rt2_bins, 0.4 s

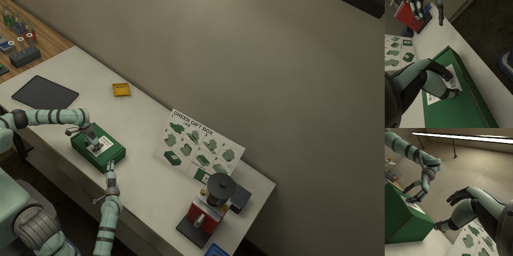R 441 -164 1002, 62 58 -53, 39 36 85, 57, tips 13 4 104, 17 74 106, 3 74 105. L 486 19 954, -5 23 -97, -19 95 23, 30, tips 13 -17 105, 17 -60 106, 4 -61 105. Base. Camera -90 -716 2316, 59 24 -77, 58 -79 19

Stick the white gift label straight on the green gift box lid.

0 128 128 128 128 128 128 73 128 128 128 128 128 128 128 128 128 129 129 136 128 128 128 154 128 128 128 129 129 128 128 128 128 128 128 128
